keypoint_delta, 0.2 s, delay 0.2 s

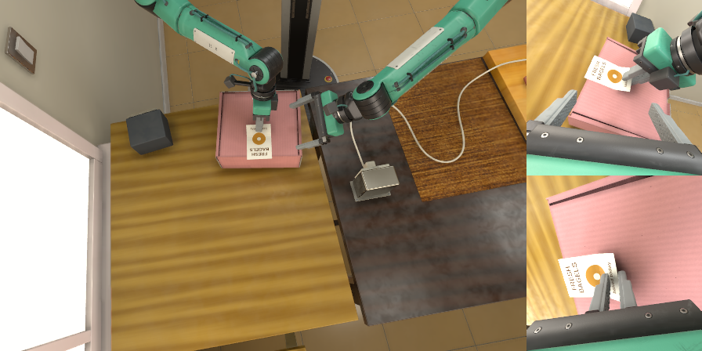R -52 784 423, -13 95 -29, -2 29 96, 13. L 62 720 384, -79 61 2, -13 -20 97, 110. Base. Camera 1782, -5 95 31, 100 5 0

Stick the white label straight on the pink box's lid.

R501506499499502506499499498 L500500499500501501500501501 B500500500
